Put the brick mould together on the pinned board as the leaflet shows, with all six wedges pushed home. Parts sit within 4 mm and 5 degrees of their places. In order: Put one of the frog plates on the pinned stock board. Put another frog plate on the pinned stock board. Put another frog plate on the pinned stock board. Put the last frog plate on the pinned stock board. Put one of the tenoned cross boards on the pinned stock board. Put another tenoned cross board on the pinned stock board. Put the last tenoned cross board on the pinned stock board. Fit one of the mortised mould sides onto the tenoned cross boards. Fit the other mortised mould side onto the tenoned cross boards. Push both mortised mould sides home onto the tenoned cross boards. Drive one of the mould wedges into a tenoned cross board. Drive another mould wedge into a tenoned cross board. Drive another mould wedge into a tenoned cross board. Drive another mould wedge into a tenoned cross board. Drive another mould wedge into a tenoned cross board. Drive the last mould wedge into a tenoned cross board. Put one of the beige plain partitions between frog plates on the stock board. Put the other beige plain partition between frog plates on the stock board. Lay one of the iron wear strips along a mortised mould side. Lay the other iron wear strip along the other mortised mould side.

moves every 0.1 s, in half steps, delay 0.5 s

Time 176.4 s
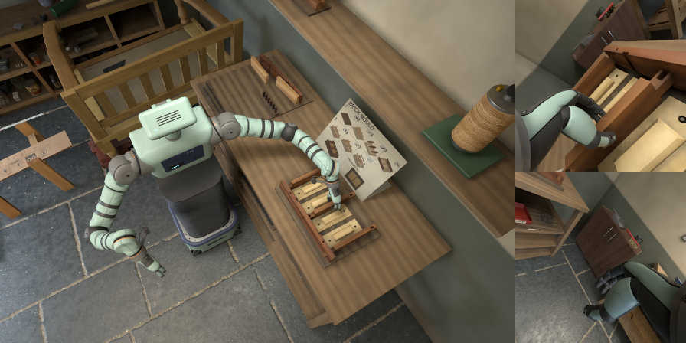C560 R403812318500600500574500433032t513517604i518562605m503562605e331813354 L588828394500600500455500589024t513480605i518444606m504443606e540796476

Lt500489497i499508497m500503498
hold
Lt501489497i499508497m500504499
hold
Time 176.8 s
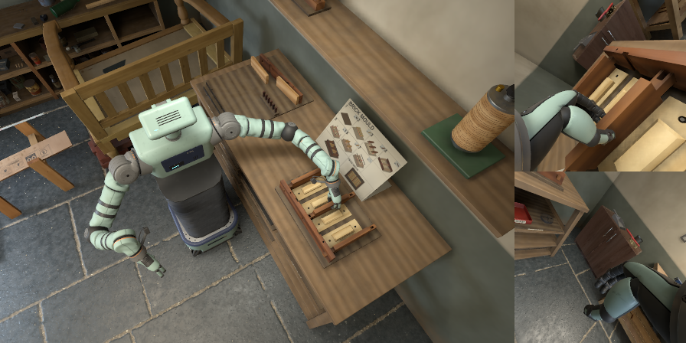C560 R403812318500600500574500433032t513517604i518562605m503562605e331813354 L588828394500600500455500589017t513478605i518448606m504448606e540796476

hold
L494496500
L489496498500498500500
L488496496
L489496498
L489496498
L489496498
L491496499
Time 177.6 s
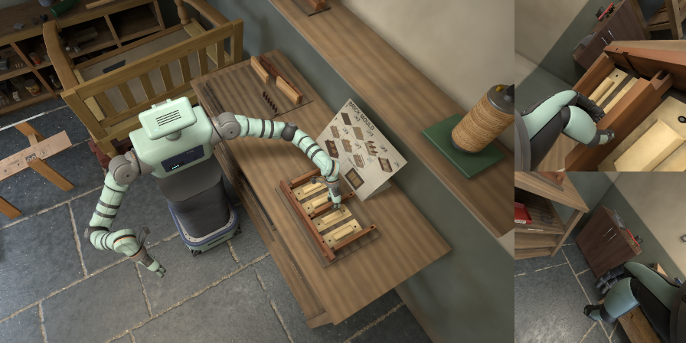C560 R403812318500600500574500433032t513517604i518562605m503562605e331813354 L588828394500600500455500589016t513477604i517449606m503449606e540796476

hold
hold
hold
hold
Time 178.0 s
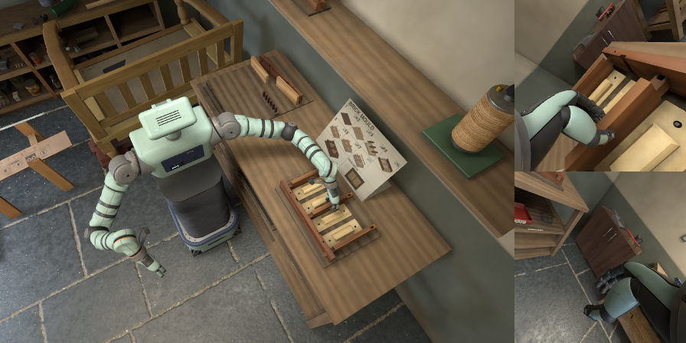C560 R403812318500600500574500433032t513517604i518562605m503562605e331813354 L586828393500600500454500589016t513477604i517449606m503449606e540796476

Lt500495499i500504499m500502499
Lt499500500i500501500m500501500
Lt500501500i500499500m500499500
Lt500501500i500498500m500498500
Lt500502500i500497500m500497500
Lt500503500i500497500m500497500
Lt500508500i500490500m500490500
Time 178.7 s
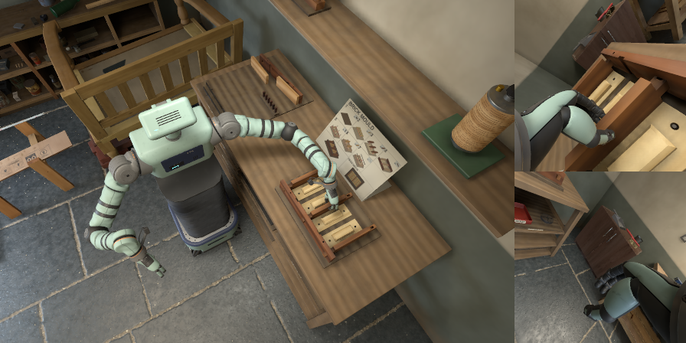C560 R403812318500600500574500433032t513517604i518562605m503562605e331813354 L585828393500600500454500589017t513478605i518449606m503449606e540796476

Lt500506500i500490500m500490500
Lt500503500
hold
hold
hold
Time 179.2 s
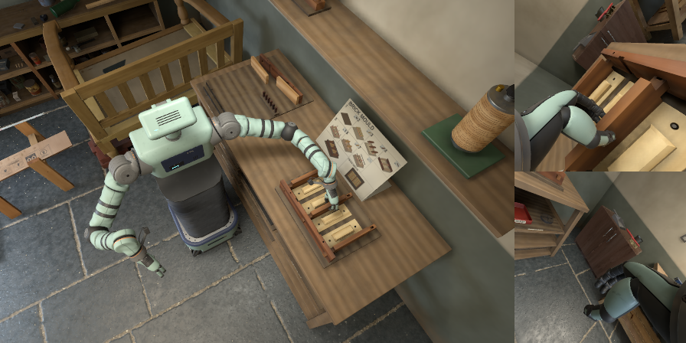C560 R403812318500600500574500433032t513517604i518562605m503562605e331813354 L585828393500600500454500589023t513481605i518445606m503445606e540796476

hold
hold
hold
hold
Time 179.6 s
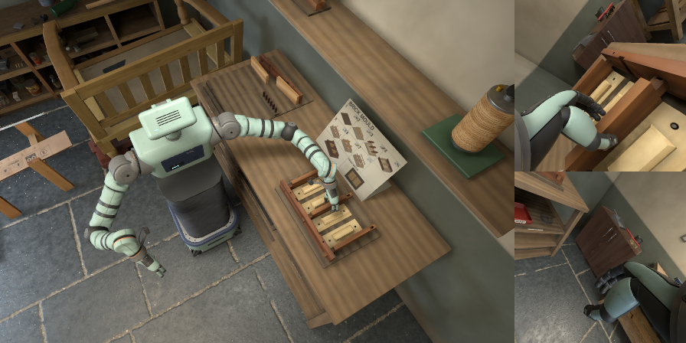C560 R403812318500600500574500433032t513517604i518562605m503562605e331813354 L585828393500600500454500589036t512485605i518436606m503436606e540796476

L498480501
L498452501
L490442514500486500500
L477454536500466500500
L467472550500450500500e497466556
L462486556498444501500e492466556
L462494556498442501500e491462552
L462496556501442502500e492458539
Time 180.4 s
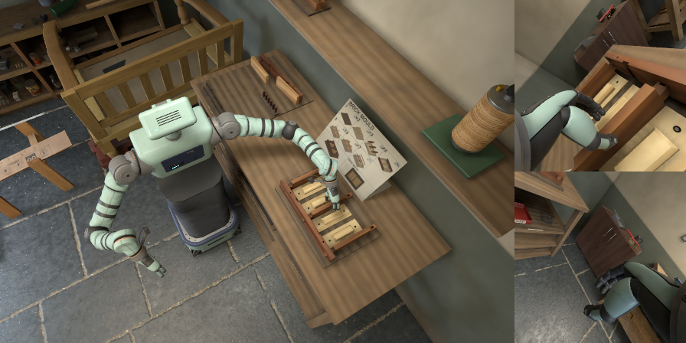C560 R403812318500600500574500433032t513517604i518562605m503562605e331813354 L585820394500600500450500587036t513485605i518436606m503436606e541791478

L465498552501446502500
L470498547500452500500
L473498539501462502500
L481496530501470502500
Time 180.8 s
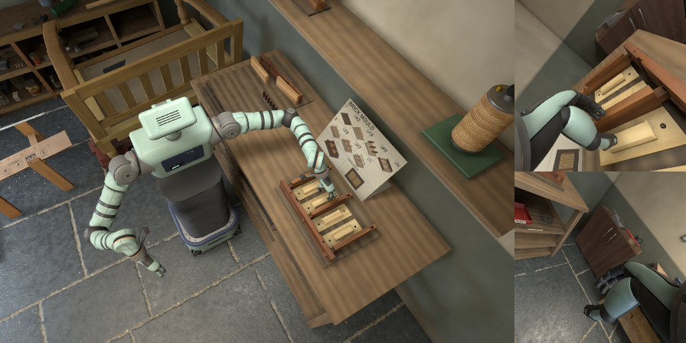C560 R403812318500600499574500433032t513517604i518562605m503562605e331813354 L577817405500600499420501560036t513485605i518436606m503436606e539783491

L488496521500480500500
L493498511
hold
hold
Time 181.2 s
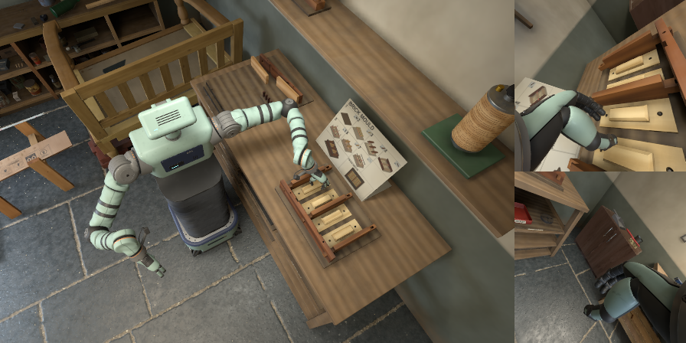C560 R403812318500600500574500433032t513517604i518562605m503562605e331813354 L571817415500600499404500528036t513485605i518436606m503436606e538774496

hold
hold
B498499504
B490498516
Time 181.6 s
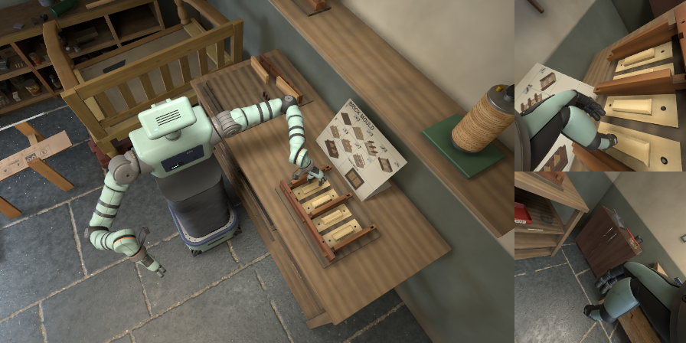C560 R403812318500600500574500433032t513517604i518562605m503562605e331813354 L569817417500600499402500520036t513485605i518436606m503436606e537772497

B480496532
L495492510500500500500 B471493546
B464490558
B460489565
B459489567
B460489564
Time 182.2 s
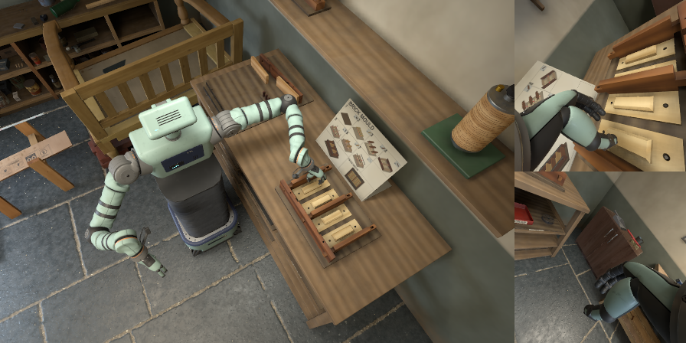C560 R406813319500600500577500436032t513517604i518562605m503562605e333813354 L569818424500600500401500517036t513485605i518436606m503436606e532772507

B465490557
B472493546
B481496532
B491498515
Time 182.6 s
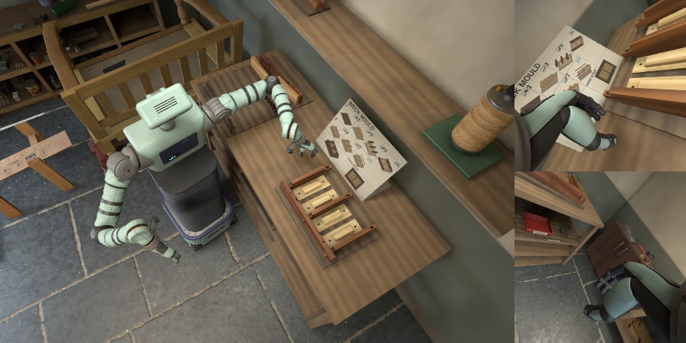C560 R418811335500600499587499451032t513517604i518562605m503562605e341813354 L559817467500600500400500499036t513485605i518436606m503436606e508772542

B495501510
B490505520
B481509536
B473512550
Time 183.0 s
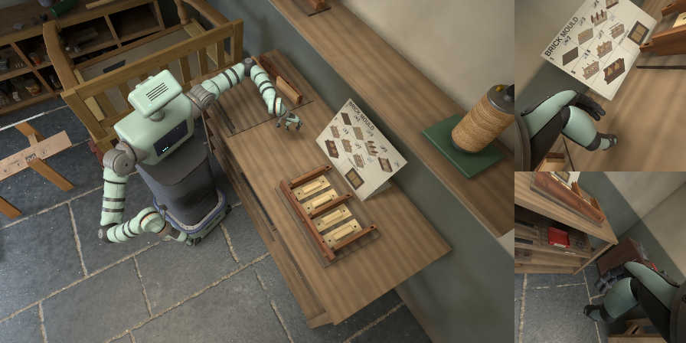C560 R426812348500600499594499465032t513517604i518562605m503562605e348813355 L545817501500600500402500483036t513485605i518436606m503436606e485772565

L488494515 B467515559
B464516565
B464515567
B467514563
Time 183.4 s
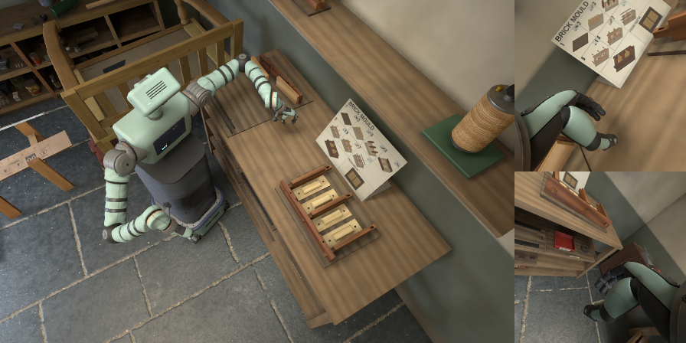C560 R433813353500600500596500471032t513517604i518562605m503562605e353813358 L542817512500600501403500477036t513485605i518436606m503436606e476772576

B472513554
B478510542
B486506526
B494503510
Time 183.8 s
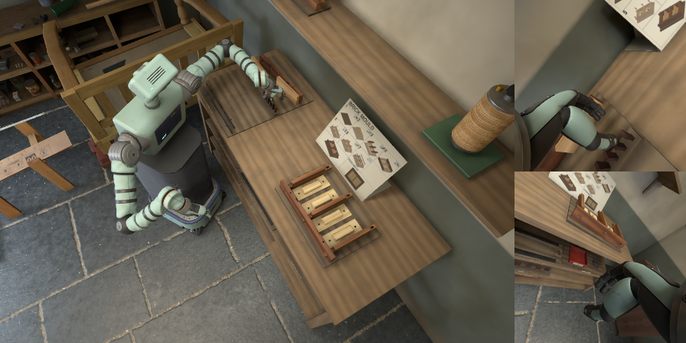C560 R445811381500600499599500489032t513517604i518562605m503562605e368813369 L523817558500600499409500459036t513485605i518436606m503436606e447772608

hold
hold
hold
hold
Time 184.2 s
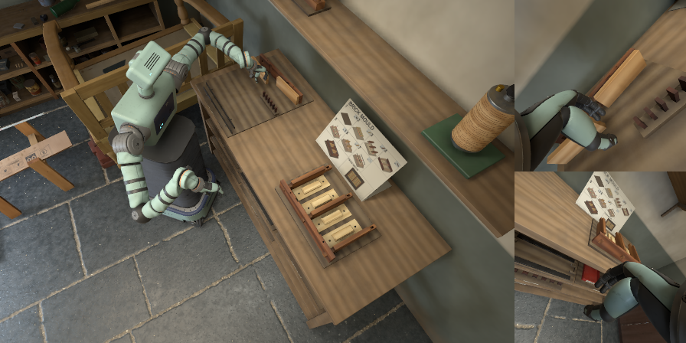C560 R453811403500600499600500504032t513517604i518562605m503562605e377813379 L504817590500600499416500446036t512485605i518436606m503436606e425772625

hold
hold
hold
L503496501
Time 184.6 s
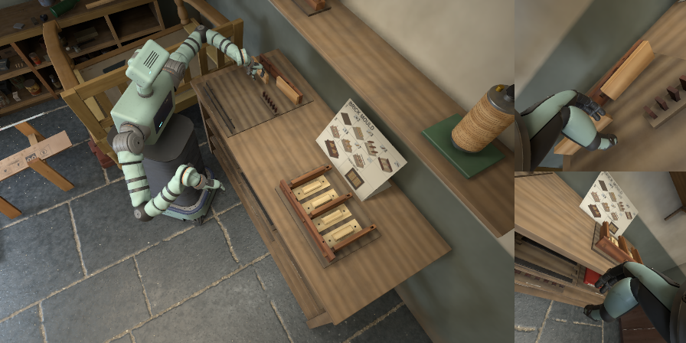C560 R454812403500600500600500505032t513517604i518562605m503562605e377813379 L503817590500600500416500445036t513485605i518436606m503436606e424772625

L524496515
L549496531
L568496544
L581498550
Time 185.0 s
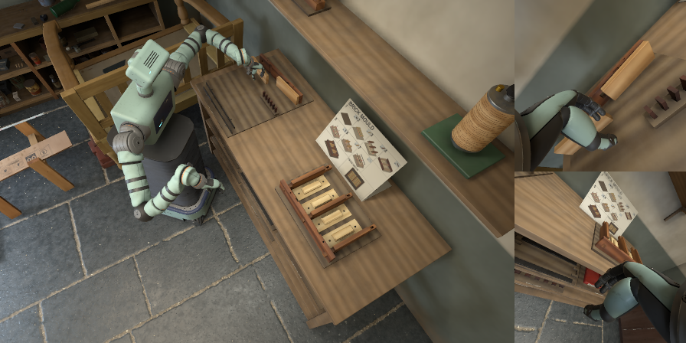C560 R454812404500600500600500505032t513517604i518562605m503562605e377813379 L503817591500600500416500445036t513485605i518436606m503436606e424772625

L586498550
L584496551
L575500546
L564506537
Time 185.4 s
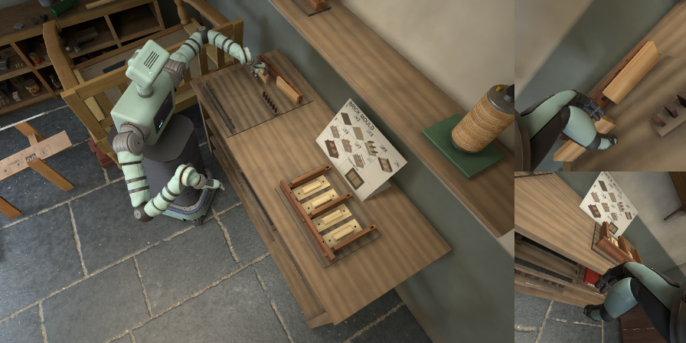C560 R454812404500600500600500505032t513517604i518562605m503562605e377813379 L511817595500600500416499445036t513485605i518436606m503436606e429775623

L538518523
L514526510
L503518503
hold
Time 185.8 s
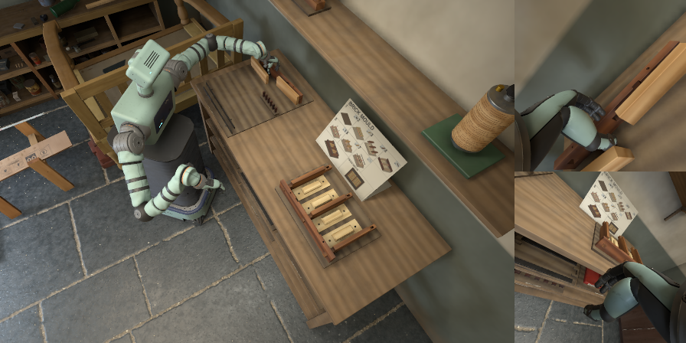C560 R454812404500600500600500505032t513517604i518562605m503562605e377813379 L529817607499600499416499445036t513485605i518436606m503436606e440783616

L497498499502500499500
hold
hold
L497514499
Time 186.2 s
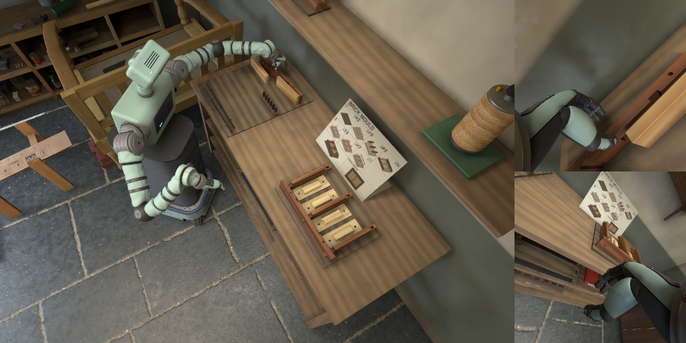C560 R454812404500600500600500505032t513517604i518562605m503562605e377813379 L537822611499600500416499445036t513485605i518436606m503436606e444786612

L496530499
L496534499
L497526499
L497514499
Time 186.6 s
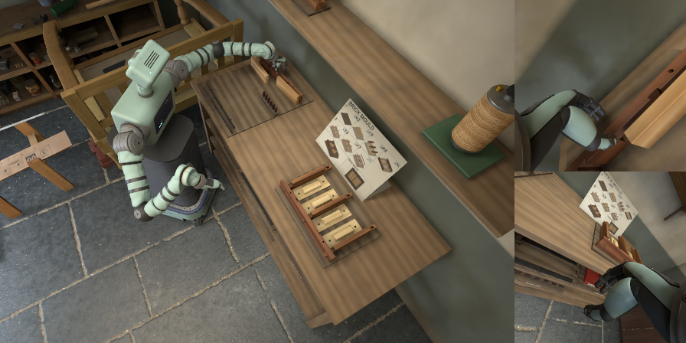C560 R454812404500600500600500505032t513517604i518562605m503562605e377813379 L537823611500600500416500445036t513485605i518436606m503436606e444787612

hold
hold
hold
Lt500494500i500507500m500506500
